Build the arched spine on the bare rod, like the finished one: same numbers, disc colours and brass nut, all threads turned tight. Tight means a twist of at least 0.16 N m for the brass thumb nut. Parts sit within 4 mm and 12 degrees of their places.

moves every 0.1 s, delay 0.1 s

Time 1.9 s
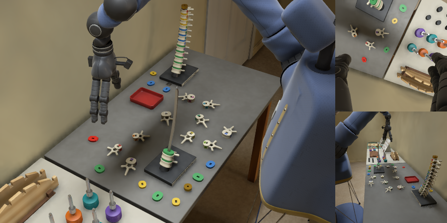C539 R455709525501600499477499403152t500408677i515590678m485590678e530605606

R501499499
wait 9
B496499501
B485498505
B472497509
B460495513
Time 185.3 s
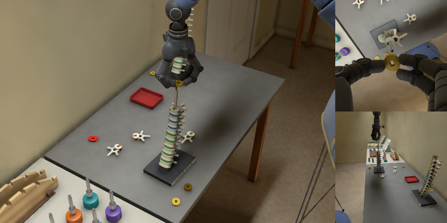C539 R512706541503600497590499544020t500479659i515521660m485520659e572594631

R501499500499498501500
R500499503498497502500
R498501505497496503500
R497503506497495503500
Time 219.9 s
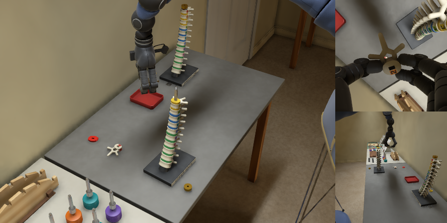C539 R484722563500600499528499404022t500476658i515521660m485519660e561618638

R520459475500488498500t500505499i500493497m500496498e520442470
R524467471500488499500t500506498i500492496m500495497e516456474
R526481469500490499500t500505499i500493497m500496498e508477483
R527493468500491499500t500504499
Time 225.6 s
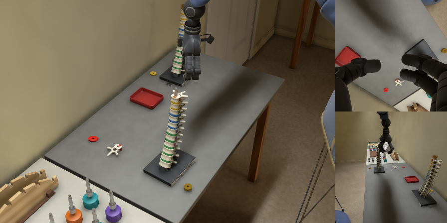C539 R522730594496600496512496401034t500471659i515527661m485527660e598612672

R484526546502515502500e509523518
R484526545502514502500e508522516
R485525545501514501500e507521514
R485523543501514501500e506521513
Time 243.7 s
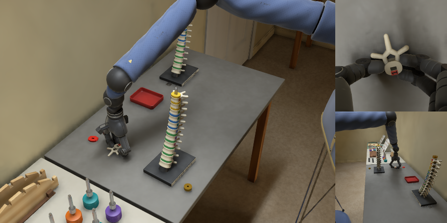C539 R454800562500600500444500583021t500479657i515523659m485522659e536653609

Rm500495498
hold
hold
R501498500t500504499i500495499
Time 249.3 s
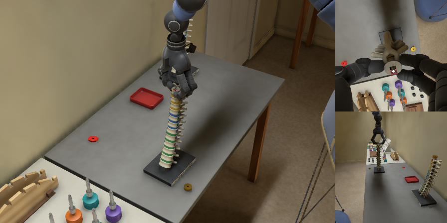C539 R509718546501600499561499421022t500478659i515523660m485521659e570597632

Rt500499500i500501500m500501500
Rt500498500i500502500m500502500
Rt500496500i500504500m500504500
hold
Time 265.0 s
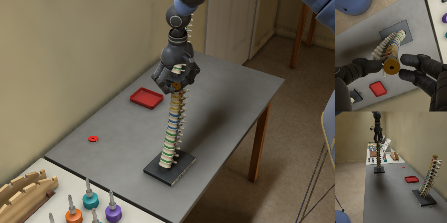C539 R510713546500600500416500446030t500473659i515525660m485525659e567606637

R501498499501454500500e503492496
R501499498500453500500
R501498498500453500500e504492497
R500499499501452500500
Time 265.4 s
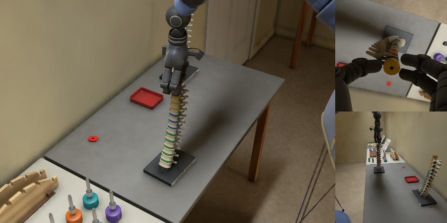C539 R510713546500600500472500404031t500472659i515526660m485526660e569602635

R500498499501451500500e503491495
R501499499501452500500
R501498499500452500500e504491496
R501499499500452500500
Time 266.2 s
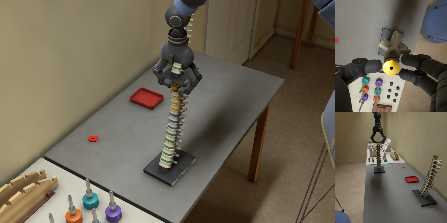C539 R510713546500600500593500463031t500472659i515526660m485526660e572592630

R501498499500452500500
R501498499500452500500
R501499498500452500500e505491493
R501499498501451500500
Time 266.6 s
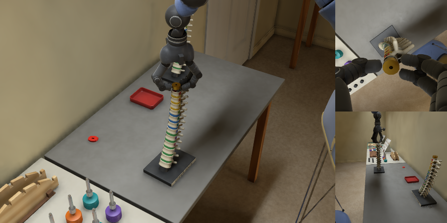C539 R510713546500600500593500536031t500472659i515526660m485526660e575588627

R502498498501452501500
R501498499500452500500e506490494
R501499499500452500500
R501499499500452500500
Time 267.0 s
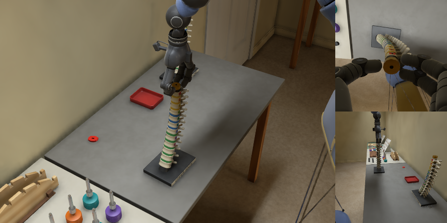C539 R510713545500600500544500590031t500472659i515526660m485526660e578582623

R501498499500452500500e505489491
R502498499500452500500t500502500m500499500
R502499499501452500500t500504499i500498500m500497499
R501499499501452500500t500501500i500499500m500499500e506490488
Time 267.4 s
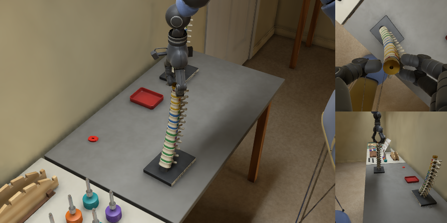C539 R510713545500600500472500596031t500473659i515526660m485526660e580577619

R501499499500452500500t500503499i500497499m500497499
R502498499500456500500t500504500i500495500m500495500
R502498499500474500500
R501499499500492500500t500498500i500496500m500495500
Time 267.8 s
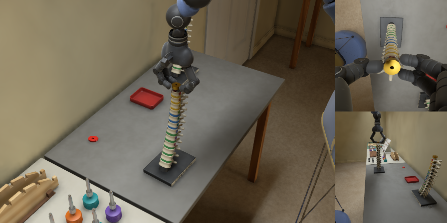C539 R510713545500600500416500554024t500476658i515523659m485523660e583572614

Rt500498500i500501500m500499500
Rt500501499i500499499m500499499
Rt500505498i500498499m500498499
R501499499500505500500
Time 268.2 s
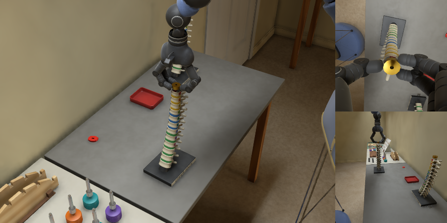C539 R510713546500600500412500548023t500475658i515521660m485520660e584572614

R501499499500523500500t500503500e492511511
R501498499500541500500t500503499
R500499499500548500500t500503499i500497499m500497499
R500499499500549501500t500504498
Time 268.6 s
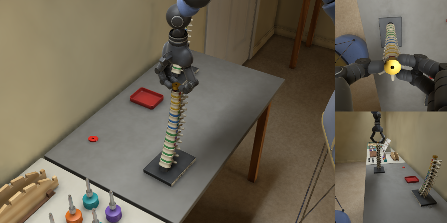C539 R510713545500600500433500574019t500478658i515520659m485519660e581575618

R500499499500549501500i500497499m500497499e492514510
R500499499500549500500t500505498i500497499
R500499499500549500500
R500499499500549500500t500506498i500496499m500496499e492513510
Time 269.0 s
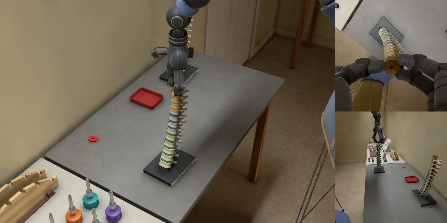C539 R510713545500600500502500600018t500478658i515519659m485518659e578581622

R501499499499549500500
R501499499499549500500e493513509
R501499500500549500500i500496499
R501499500500549500500
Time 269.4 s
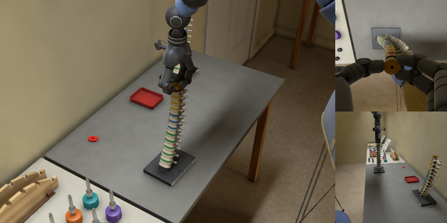C539 R510713545500600500570500572017t500478658i515519659m485517659e575586626

R501499500500549500500e493513508
R501499500500548500500
R502499500500547501500
R502499500500547501500e495512507
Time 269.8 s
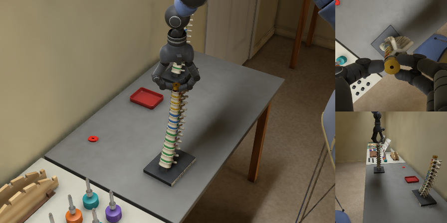C539 R509713545500600500600500505017t500478658i515519660m485517660e573592629

R502499500500547500500
R502499499499546500500e495512506
R502499499499547500500
R503499499500547500500e495512506
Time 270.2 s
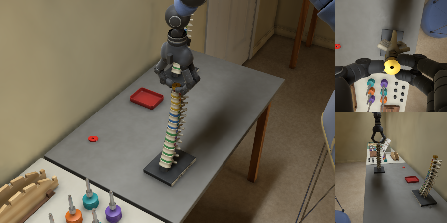C539 R509713546500600500579500438017t500478658i515519660m485517660e571596632

R503499499500546500500
R502499499500547500500e495511505
R502499499500547500500
R503499498500547501500e495510505
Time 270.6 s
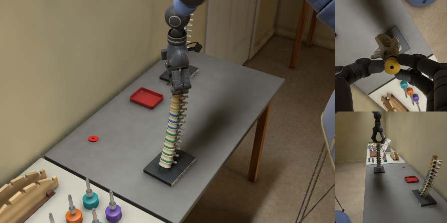C539 R510713546501600500518500402017t500478658i515519660m485517660e569601634

R502499498500546501500
R502499498500547500500e495511504
R502499498499547500500
R502499498500547501500e497510504
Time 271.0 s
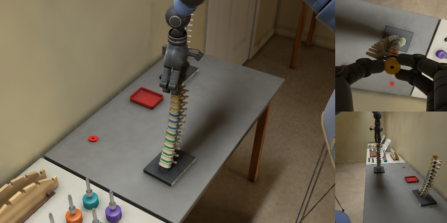C539 R510713546500600500449500414017t500478658i515519660m485518660e567605636

R502499498500546500500
R501499497500545500500e496509503
R501499498500544500500e499501501
R501499498500537500500e501498500
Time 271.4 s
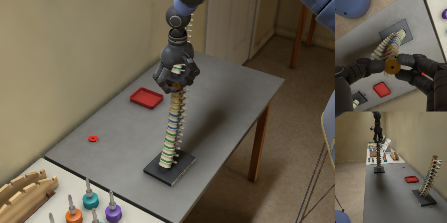C539 R510713546500600500405500468017t500478658i515519660m485518660e566608637

R501499498500520500500
hold
hold
Rt500505498i500496498m500497498
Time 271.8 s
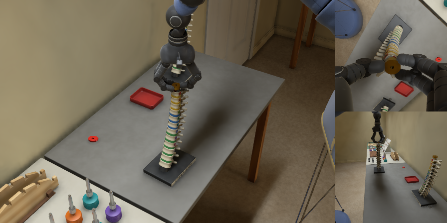C539 R510713546500600500400500502017t500479658i515519660m485518660e566608637

Rt500502499i500498499m500499499
Rt500499500i500501500m500501500
Rt500498500i500502500m500502500
Rt500497500i500503500m500503500
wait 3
R501499499500499501500t500499500i500502500m500503500
R501499499500484501500t500497500i500504500m500505500
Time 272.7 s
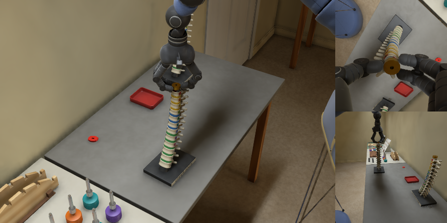C539 R510713546500600500400500502024t500475658i515522660m485521660e566608637

R501498499500465500500e502496499
R501498499501455499500t500498500
R501499499501453500500e503492497
R501499499500453500500
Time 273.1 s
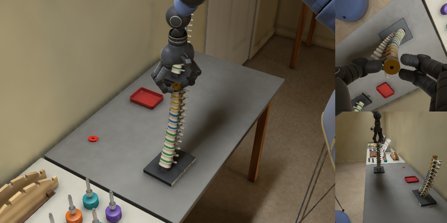C539 R510713546500600500409500459030t500473658i515526660m485525660e567606636

R501498499500453500500e503493498
R501499499501454500500
R501499499501454500500e503492496
R500499498500453500500
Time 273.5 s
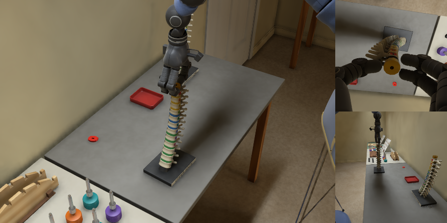C539 R510713546500600500459500409031t500472658i515526660m485526660e568602635

R501498499500453500500e504492496
R501499499501453500500
R501498498501453500500e504491495
R500499499500453500500
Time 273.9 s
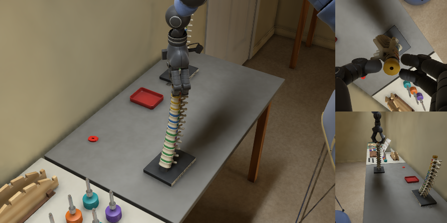C539 R510713546500600500529500404031t500472658i515526660m485526660e570597633

R500498499500453500500e504491496
R501498499501454500500
R502498498501454500500e504491494
R501499498500453500500
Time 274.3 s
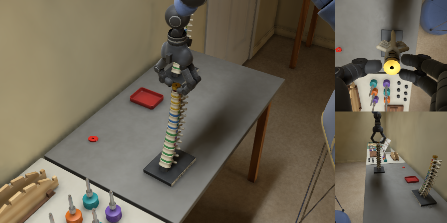C539 R510713546500600500585500448031t500472658i515526660m485526660e572592630

R500498498500452500500e505490494
R501499499501452500500
R502499498501451500500e505490493
R501499498500451500500
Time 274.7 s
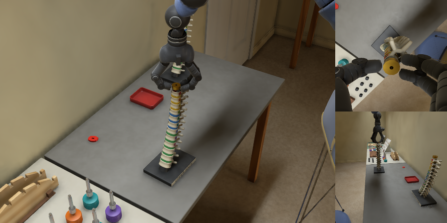C539 R510713546500600500598500518031t500472658i515526660m485526660e575588627

R501498499500451500500e505490493
R501498499500451500500
R501498498500451500500e505489492
R501499499500451500500
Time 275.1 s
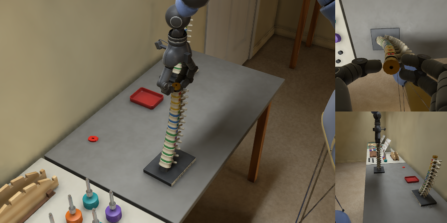C539 R510713545500600500559500581031t500472658i515526660m485526660e577582623

R501499499501451500500
R502499499501451500500t500503500i500498500m500499500e506489490
R502499499500451500500i500499500
R502498498500451500500t500502500e507489490
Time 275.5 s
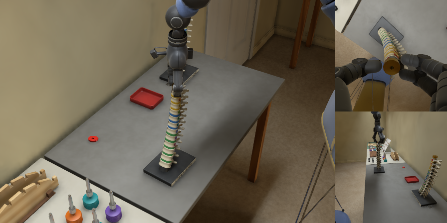C539 R510713545500600500488500599031t500473658i515526660m485526660e580577618

R501499499500452500500i500499500
R501498499500451500500t500503499i500498499m500498499
R501499499500459500500t500504500i500495500m500495500e505491489
R501499500501478500500
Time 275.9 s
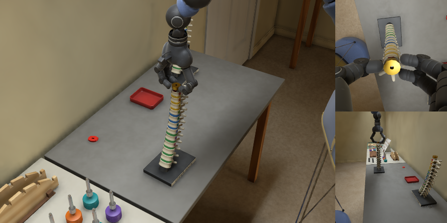C539 R510713545500600500423500564027t500475658i515524660m485525660e583572614

Rt500498501i500496501m500496501
Ri500495500m500500501
Rt500501499i500499499m500499499
Rt500505497i500499498m500498498
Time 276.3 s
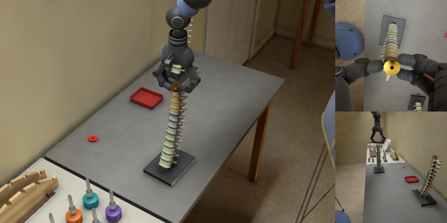C539 R510713545500600500412500548023t500475659i515520660m485521660e584570611

R502499498i500500499m500497498
Rt500504498m500499499
R501498499500508500500m500498500e494509511
R501498499499527500500
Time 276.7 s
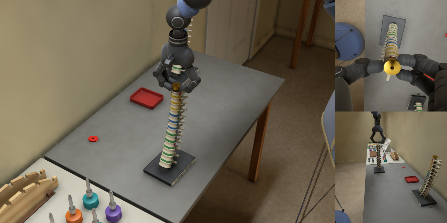C539 R510713545500600500412500548021t500477658i515520659m485520659e584570611

R500499499499543500500t500504499i500497499m500496499
R500499499500548500500t500504499i500496499
R500499498500549500500t500505499m500497499
R500499498500549501500t500505498e492513510
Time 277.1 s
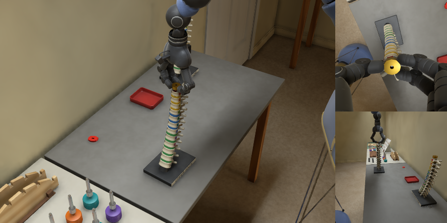C539 R510713545500600500451500587019t500478658i515519659m485518659e581576618

R500499499500549500500t500506498i500495498m500497499
R501499499500549500500
R501499499500549500500e492513510
R501499500500549500500m500497499
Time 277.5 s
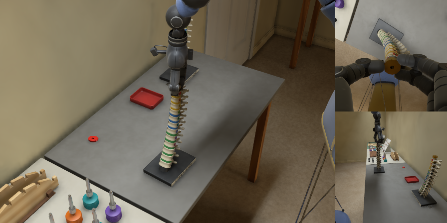C539 R510713545500600500524500597017t500478658i515519660m485518659e578582623

R501499500500549500500e493513509
R501499500500549500500
R501499500500549501500
R501499500500549501500e494513508
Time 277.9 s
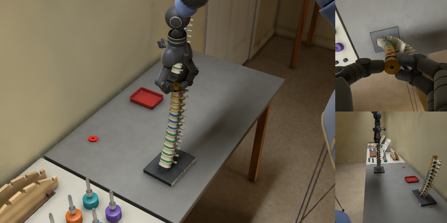C539 R510713545500600500584500555017t500478658i515519660m485518659e575587626

R502499500500548500500
R502499500500547500500e494512507
R502499500499547500500
R502499499499547500500e494512508
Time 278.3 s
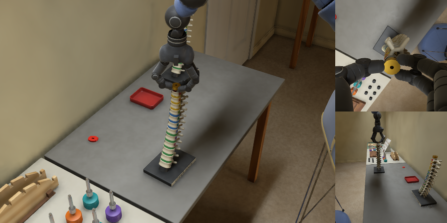C539 R509713546500600500599500484017t500478658i515519659m485518659e573592629

R502499500500547500500
R503499499500547500500
R503499499500546500500e496512506
R503499499500546500500
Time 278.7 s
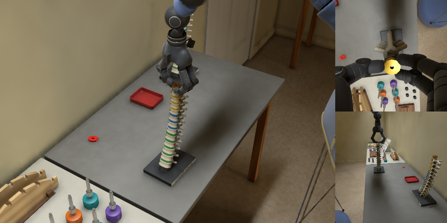C539 R509713546500600500563500422017t500478658i515519660m485518659e570597633

R503499499500547501500e495511505
R502499498500547501500
R503499498500547500500e495511505
R502499498499547500500
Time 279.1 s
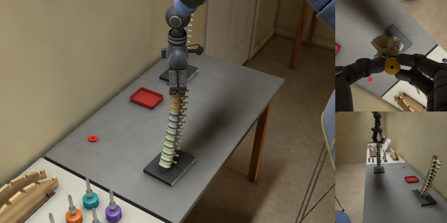C539 R510713546500600500497500400017t500478658i515519660m485518659e569601635

R502499498499546500500e496510505
R502499498500546500500
R502499497500547500500
R501499498500547501500e497510504
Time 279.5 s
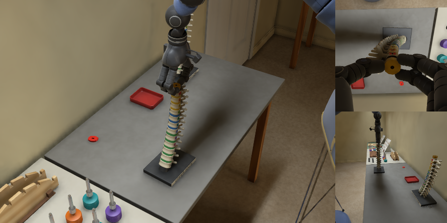C539 R510713546501600500432500427017t500479658i515519660m485518659e567605636

R501499498500547501500
R501499498500546500500e496509503
R501499498500532500500
R501499498500514500500
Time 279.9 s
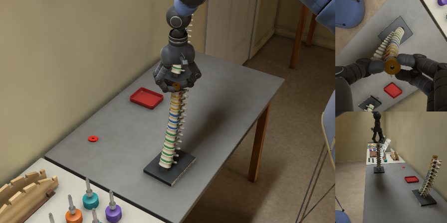C539 R510713546500600500401500490017t500479658i515519660m485518659e566609638

hold
hold
Rt500503499i500497499
Rt500501500i500499500m500499500
Rt500499500i500501500m500501500
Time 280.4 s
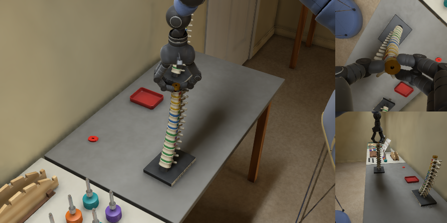C539 R510713546500600500400500502018t500478659i515519660m485518660e565609638

Rt500498500i500503500m500503500
Rt500498500
hold
Rt500499500m500501500
R501498499
R501498499500494500500t500496500i500504500m500504500e503494499
R501499499500477500500t500497500m500505500e509480494
